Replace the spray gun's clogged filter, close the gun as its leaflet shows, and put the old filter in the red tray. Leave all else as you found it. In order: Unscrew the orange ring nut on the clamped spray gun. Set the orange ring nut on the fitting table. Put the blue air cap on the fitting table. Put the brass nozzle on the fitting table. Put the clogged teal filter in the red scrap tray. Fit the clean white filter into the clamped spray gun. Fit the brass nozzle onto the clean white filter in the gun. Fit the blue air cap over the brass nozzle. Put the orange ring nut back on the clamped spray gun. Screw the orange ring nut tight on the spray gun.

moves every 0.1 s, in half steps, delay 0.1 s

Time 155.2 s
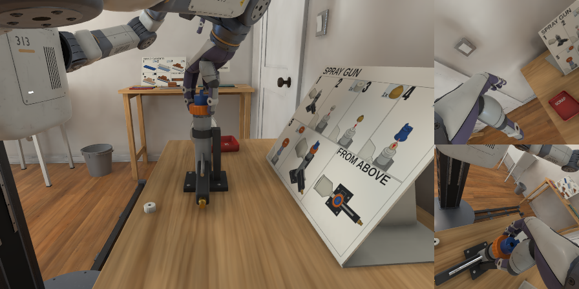C518 R491521387500600500428500570046t516516624i524577625m505577625r490542556l478542551e465479308 L500473482500600500400500497096t515512623i521394624m504394625r487393622l472396602e424470527

R498496500500388498500e526490592
R498496502498396498500e516464587
R498496502498434500500t501534490i498482496m501483495r500501499e505462554
R498496500498474498500
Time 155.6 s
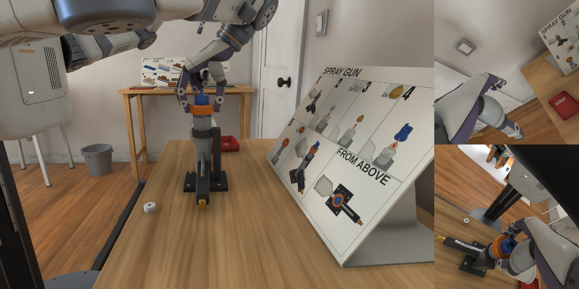C518 R491521387500600501400500497046t516516624i524577625m505577625r490542556l478542551e470477326 L500473482500600500400500497096t515512623i521394624m504394625r487393622l472396602e424471527

hold
R498496500498500498500
Rt500526494i499487498m500487497
Rt500509499i500495499m500495499
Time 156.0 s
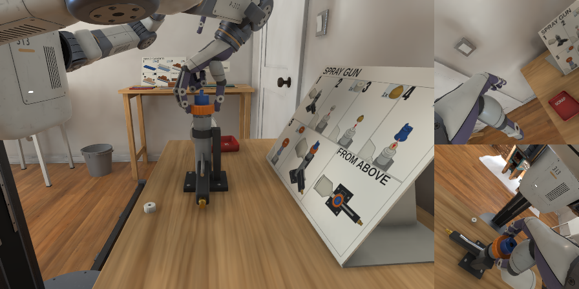C518 R491521387500600501401500486046t515516624i523577625m507577625r490543556l478542551e470474329 L500473482500600500400500497096t515512623i521394624m504394625r487393622l472396602e424470527

Rt500499500i500501500m500501500
Rt500497500i499503500m500503500
Rt500496500i499505500m500505500
Rt500494500i500507500m500507500r500498504l500498504
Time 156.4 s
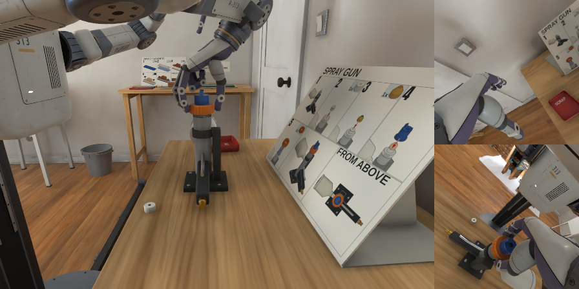C518 R491521387500600500401500486052t516513624i523579625m507580625r490543556l478542551e470474329 L500473482500600500400500497096t515512623i521394624m504394625r487393622l472396602e424470527

Rt500496500i500503500m499503500r500499504l500499503
Rt500499500r500498507l501498506
R502502498500508500500
R500502498500546500500t499502500m500499500r500500504l500500503
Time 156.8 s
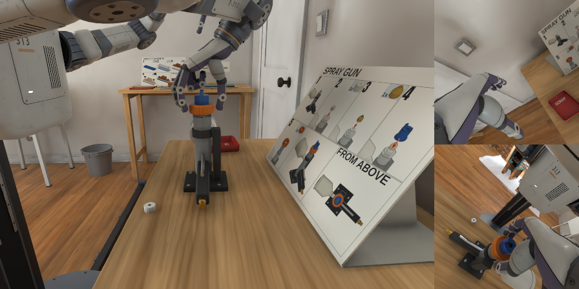C518 R491520387500600500401500487060t516509624i523583625m506584625r490541561l478540556e470474329 L500473482500600500400500497096t515512623i521394624m504394625r487393622l472396602e424470527

R500500498500586500500r500500502l500500502e487500437
R500500498500606500500r500500502l500500502
R500500498500610500500e468492408
R500498500502612500500r500500502
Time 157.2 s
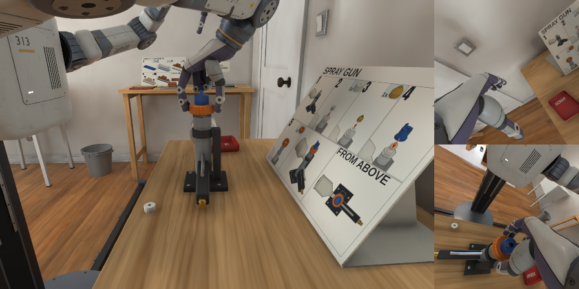C518 R491521387500600499411501546058t515510624i523583625m506583625r490541565l478539559e468474318 L500473482500600500400500497096t515512623i521394624m504394625r487393622l472396602e424471527

R500498500502614500500e450478406
R500500500502612500500
R500500500502610500500e442456431
R498500500502602498500
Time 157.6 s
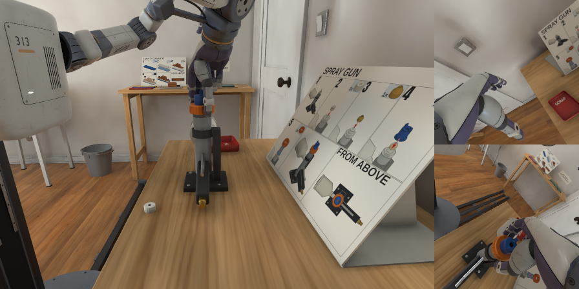C518 R491521387500600499474501597058t515510624i523583625m506583625r490541566l478539559e458470299 L500473482500600500400500497096t515512623i521394624m504394625r487393622l472396602e424471527

R498498500502594498500
R498498502502584500500e457422496
R500498502502574500500e460404522
R500500500500568500500e462392545
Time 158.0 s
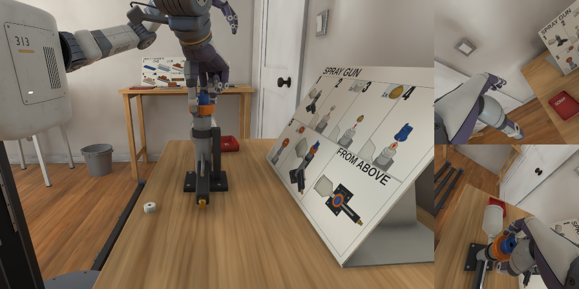C518 R491521387500600500539500592058t515510624i523583625m506583625r490541566l478539559e448457293 L500473482500600500400500497096t515512623i521394624m504394625r487393622l472396602e424471527

R500500500500566500500
R500500500500568500500e471418563
R498500500500566500500e490458545
R500500500500568500500e510494525
